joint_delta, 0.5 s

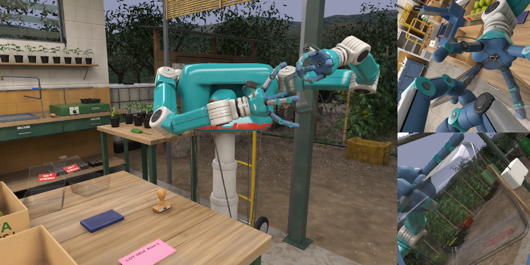R joints 59 8 -33 66 132 -34 99, 559 130 391, 16 95 25, 4 25 -97, 126, tips 0 -88 113, 88 0 113, 0 88 113, -88 0 113. L joints 65 66 -41 98 -56 44 -134, 536 153 453, 34 -88 -31, -94 -30 -18, 62, tips 0 -22 88, 8 0 119, 0 -97 107, -2 0 117. Torso joints 579. Camera 1351 -146 451, -98 1 -21, 1 100 0

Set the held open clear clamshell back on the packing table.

R444561506580498487522500t500500500i500500500m500500500r500500500 L490508518482519524477499t500500500i484500488m500500499r513500491
